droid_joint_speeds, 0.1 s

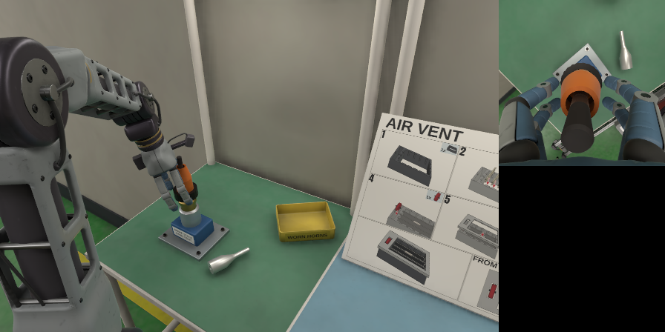R joints -34 2 119 -15 55 170, 695 192 153, 18 -13 -98, -61 -79 0, 68, tips 19 -42 146, 18 42 147, -18 41 146, -18 -41 146. Torso joints 216. Camera 241 -374 684, 66 50 -55, 57 -82 -6

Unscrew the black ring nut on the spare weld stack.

[0.00, 0.01, 0.00, 0.00, 0.00, 0.00, 0.48, 0.000, 0.021, 0.000, 0.000, -0.017, 0.000, 0.000, -0.018, 0.000, 0.000, 0.016, -0.002, 0.000]
